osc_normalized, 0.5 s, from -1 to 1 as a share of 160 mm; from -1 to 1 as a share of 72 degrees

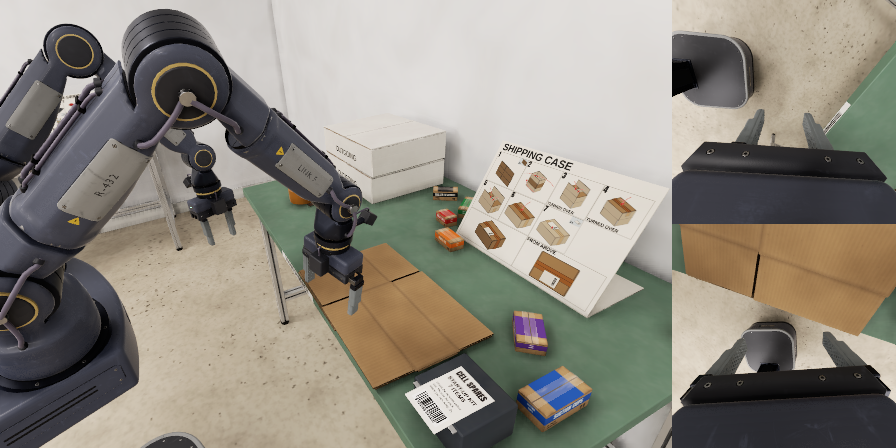R 482 -316 139, 0 19 -98, 0 -98 -19, 110. L 482 106 122, 0 -6 -100, 100 0 0, 55. Base. Camera 84 -781 621, 60 64 -48, 70 -71 -9

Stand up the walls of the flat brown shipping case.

[-0.004, 0.002, 0.003, 0.000, 0.000, 0.000, -1.00, -0.004, 0.002, 0.002, 0.000, 0.000, 0.000, -0.01, 0.233, 0.032, -0.045]
